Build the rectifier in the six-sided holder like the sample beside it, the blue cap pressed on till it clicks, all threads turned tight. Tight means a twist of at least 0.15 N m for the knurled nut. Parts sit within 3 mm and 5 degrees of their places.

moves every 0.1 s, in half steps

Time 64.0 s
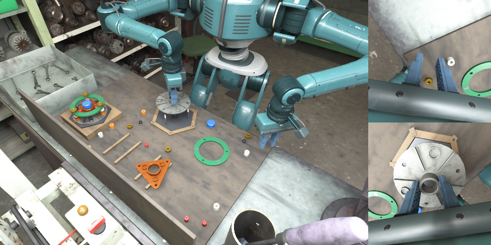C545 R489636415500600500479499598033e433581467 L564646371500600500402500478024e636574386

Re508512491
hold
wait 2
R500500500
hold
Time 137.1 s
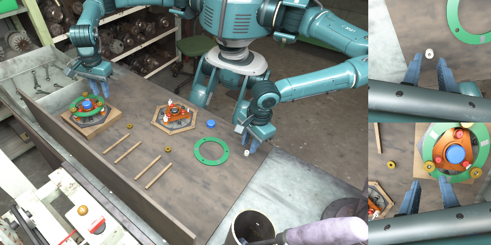C545 R425629416500600499405500531033e421574491 L550649372500600500453500588028e622573379

hold
hold
L500504500
L500512500
L500526500
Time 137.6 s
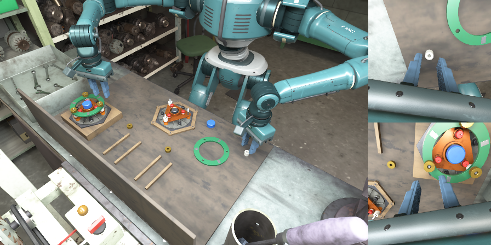C545 R425629416500600499405500531033e421574491 L550651372500600500453500588028e622574379

L500536500
L500532500
L500520500
hold
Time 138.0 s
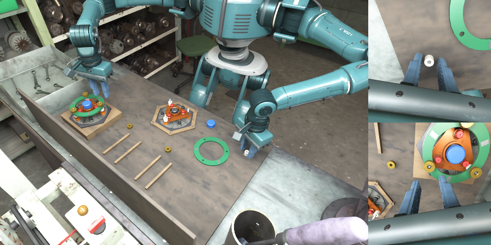C545 R425629416500600499405500531033e421574491 L550657372500600500453500588028e621576379

hold
hold
L500500500500500500472
hold
hold
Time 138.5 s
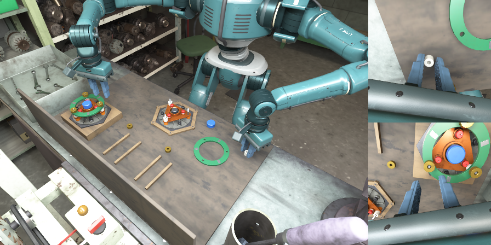C545 R425629416500600499405500531033e421574491 L550657372500600500453500588016e621576379

hold
hold
hold
L495490504
L487472512500504500500
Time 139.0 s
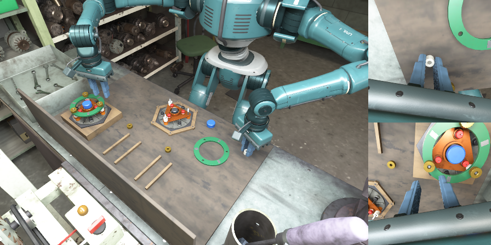C545 R425629416500600500405500531033e421574491 L550655373500600500453500588015e621576379

L467462529500508500500
L444464551500514500500
Re500502500 L426468565500518500500e425480481
L421470570502518499500
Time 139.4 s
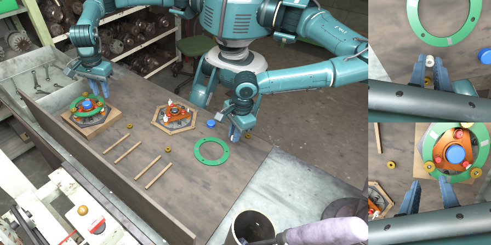C545 R425629416500600499405500531033e421574491 L537648383500600500463500593015e612573376

L419472571502518499500
L421472570500518500500
L421472570500518500500
L421474570500518500500
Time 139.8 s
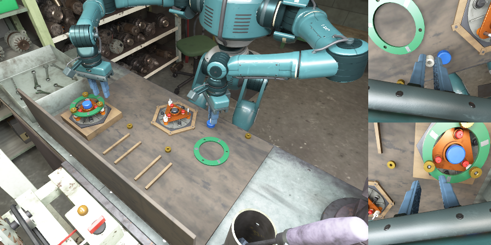C545 R425629416500600500405500531033e421574491 L521642398500600500476500597015e592571374

L421478570502518499500e403490511
L419482571502518499500e403488517
L429488562501516502500
L446500548501512502500
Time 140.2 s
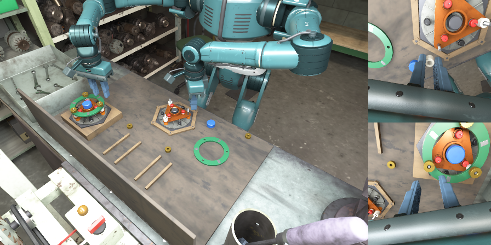C545 R425629416500600499405500531033e421574491 L505639412501600500488500599015e572569377

L467508529501508502500
L485504513
L497502503500502500500
L500500500
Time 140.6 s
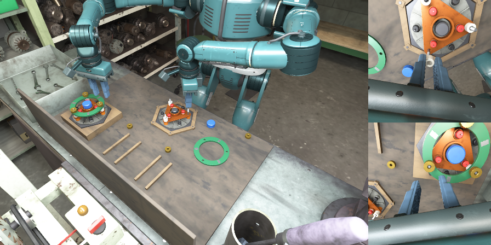C545 R425629416500600500405500531033e421574491 L502640414501600501491499600015e567570379

hold
L499502498
L499506498
L500512500501500502500
L500516500
